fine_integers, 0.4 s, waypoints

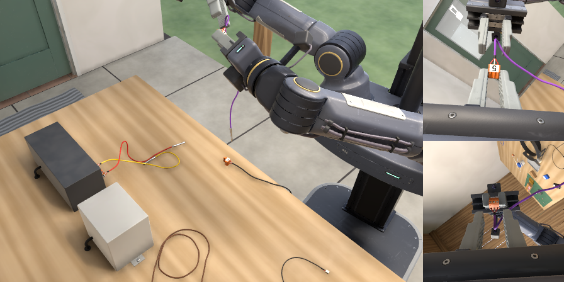R 448 -317 402, 65 73 -23, -51 19 -84, 25. L 490 -277 383, -35 -94 0, -51 19 -84, 14. Camera 1014 139 767, -55 -46 -69, -64 77 0
44776,-31687,40222,-14621,10620,-1402,2492,48962,-27739,38350,2082,-18449,16652,1446

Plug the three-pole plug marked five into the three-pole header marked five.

44760,-31656,40208,-14630,10623,-1422,2491,48944,-27748,38354,2084,-18457,16650,17
